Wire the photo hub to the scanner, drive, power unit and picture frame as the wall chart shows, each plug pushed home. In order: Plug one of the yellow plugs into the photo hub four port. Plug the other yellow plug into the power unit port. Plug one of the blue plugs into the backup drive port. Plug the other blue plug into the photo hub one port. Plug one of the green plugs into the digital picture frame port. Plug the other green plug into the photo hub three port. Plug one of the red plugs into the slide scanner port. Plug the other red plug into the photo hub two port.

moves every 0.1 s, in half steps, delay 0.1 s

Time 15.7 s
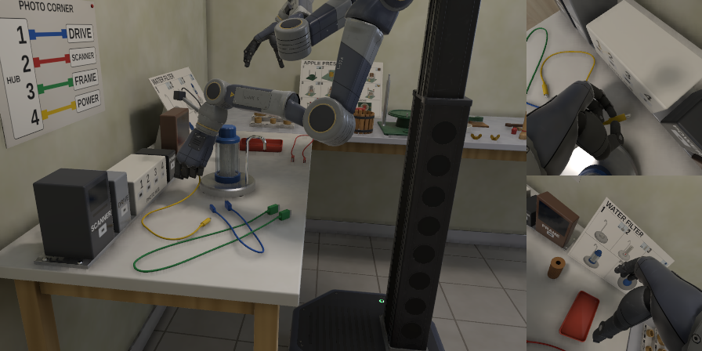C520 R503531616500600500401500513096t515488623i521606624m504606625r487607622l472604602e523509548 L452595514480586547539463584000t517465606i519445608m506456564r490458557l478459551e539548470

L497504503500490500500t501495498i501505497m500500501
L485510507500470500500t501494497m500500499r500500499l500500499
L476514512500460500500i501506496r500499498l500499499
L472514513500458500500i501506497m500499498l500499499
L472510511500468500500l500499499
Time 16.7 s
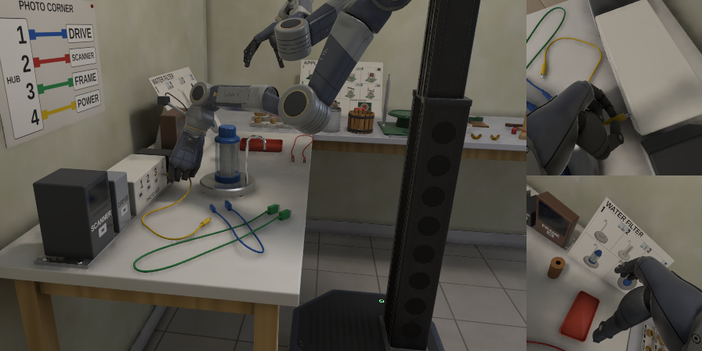C520 R504531617500600500401500513096t515488623i521606624m504606625r487607622l472604602e523509548 L443599517466586538509463592000t517465606i519445608m506455563r490457556l478458551e526543477

L493498502500498500500t501493497m500500499
Lt502492497i502507496
Lt502491496i502509495
Lt503490495i502510494
Lt502489494i501511493
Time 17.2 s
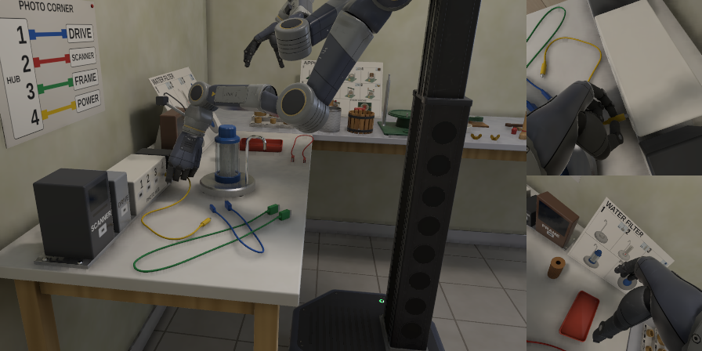C520 R504531617500600500401500513096t515488623i521606624m504606625r487607622l472604602e523509548 L442599517466586538507463592000t517464606i520445608m506455562r490457556l478458551e525543478

Lt503484491i502516489m500500501
Lt503482489i501518487
L496494505t504481489
L495496502
L491496501502498501500m500500499
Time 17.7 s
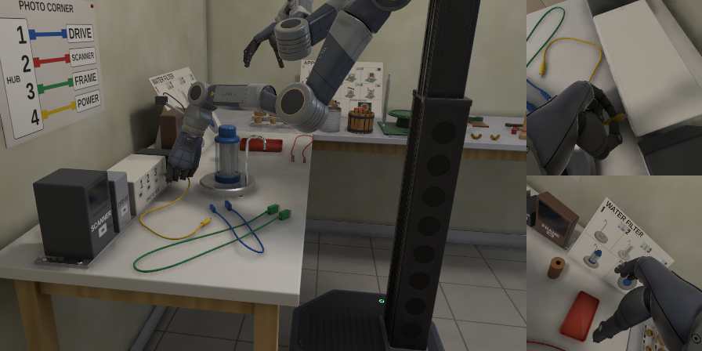C520 R503531617500600500401500513096t515488623i521606624m504606625r487607622l472604602e523509548 L442599517466586538508463592000t516464606i519445608m506455563r490457556l478458551e524543478

L489496500
L487496501499498502500
L482496502499498502500
L482494502
L480494501501498503500
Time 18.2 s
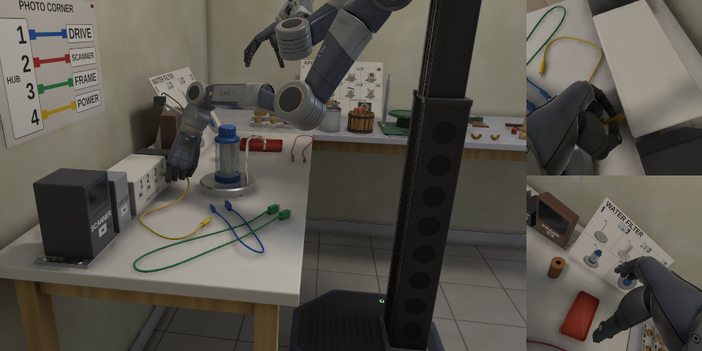C520 R504531617500600500401500513096t515488623i521606624m504606625r487607622l472604602e523509548 L441599517466586537506463593000t515464606i519445608m507455562r490457556l478458551e523542479

L480494503
hold
hold
hold
L491496501t503491495i502510494e489492496
L494496500t500500501i500501500e491494495
